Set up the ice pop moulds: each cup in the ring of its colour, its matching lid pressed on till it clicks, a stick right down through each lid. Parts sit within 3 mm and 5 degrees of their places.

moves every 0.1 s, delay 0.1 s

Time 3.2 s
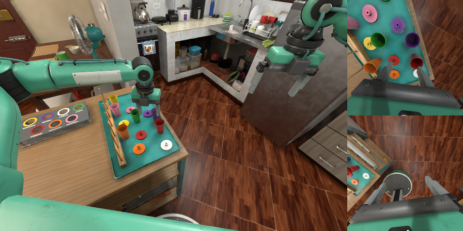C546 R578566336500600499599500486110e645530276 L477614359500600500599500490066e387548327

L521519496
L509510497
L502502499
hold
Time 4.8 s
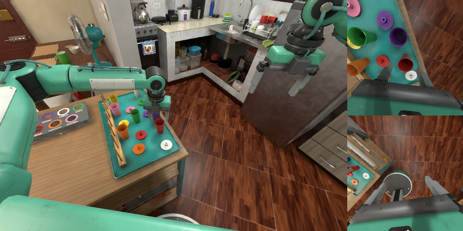C546 R578566336500600499599500486110e645530276 L485622357500600501600500491066e396554332

L500516499
L499510499
hold
hold
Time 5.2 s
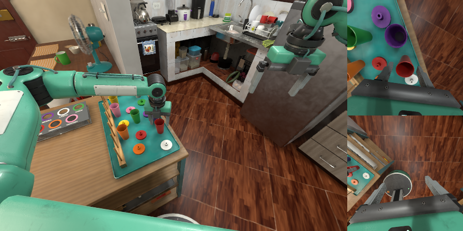C546 R578566336500600499599500486110e645530275 L485628357500600500600500490066e396556332

L500498499500500500460
L500499499500500500460
L500499499500500500460
hold
hold
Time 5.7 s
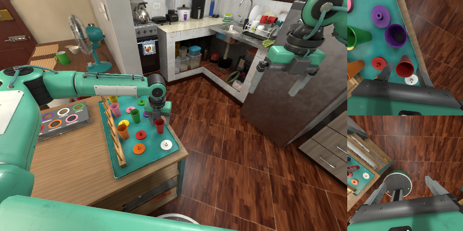C546 R578566336500600499599500486110e645530276 L485628357500600500600500491066e397556332

hold
L499499499500500500460
L499499499500500500490
L499499499500500500490
L500499499500500500490
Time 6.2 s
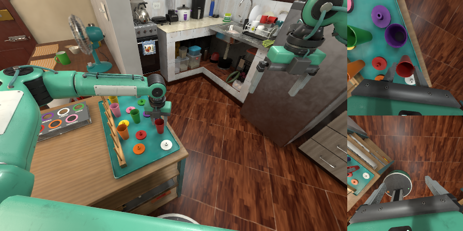C546 R578566336500600499599500486110e645530276 L485628357500600500600500491047e396556332

hold
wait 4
L499487499e501491500
L499473499
L496458499
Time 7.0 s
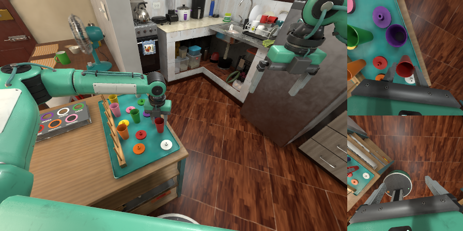C546 R578565336500600499599500486110e645530275 L485622357500600500600500491047e396552332

L491450498
L482448498
L473452498e477478485
L463460498
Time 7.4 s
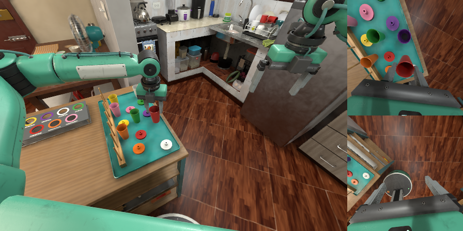C546 R578565336499600499599500486110e645530276 L478602357500600501600500491047e389543327

L456467498
L450477497
L446483497
L445490497500500500500e463503467
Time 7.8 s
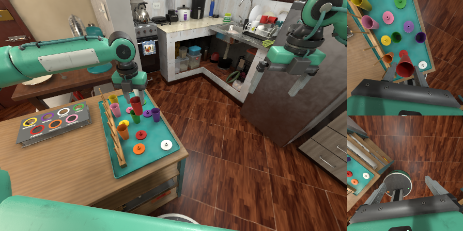C546 R578566336500600499599500486110e645530276 L461592357500600501600500490047e378541319

L444493497e466504466
L444496497e468508466
L444498497e471510466
L444500498e474509466
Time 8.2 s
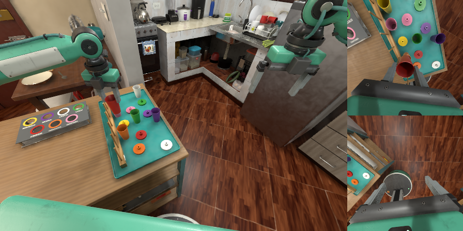C546 R578566336500600499599500486110e645531276 L437590356500600501600500490047e362544304

L444500497e477508466
L445499497
L445499497500500500500
L444499497
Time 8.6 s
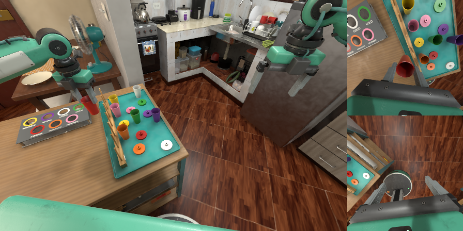C546 R578566337500600499599500486110e645531276 L410590356500600501600500490047e349549285

L445499497
L445499497
L444499497
L444499497
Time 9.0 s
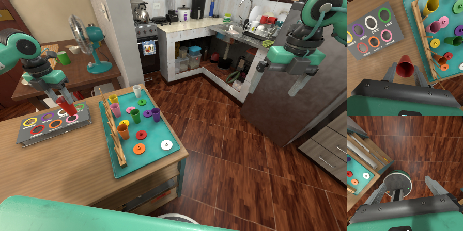C546 R578566337500600499599500486110e645530276 L389590355500600501600500490047e345552276

L445499497
L446499497
L446499497500500500500
L445502498
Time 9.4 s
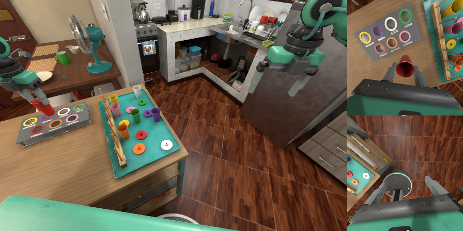C546 R578566337500600499599500486110e645531276 L366590355500600501600500490047e342554267

L446507498
L450516498
L456526498
L466538498
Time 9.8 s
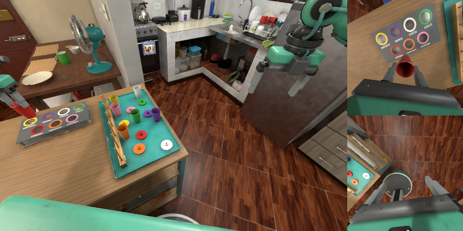C546 R578566337500600499599500486110e645531276 L341597355501600500600499490047e341556262

L477545498
L488541499
L496530499
L500515499
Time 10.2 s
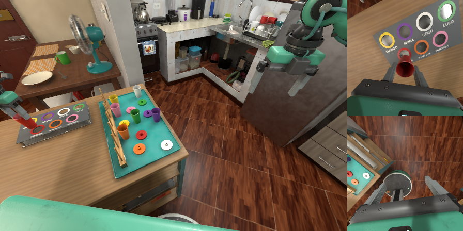C546 R578566337500600499599500486110e646531276 L334614354500600500600500490047e341557260

L501504499
hold
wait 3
L502498499
L503498500
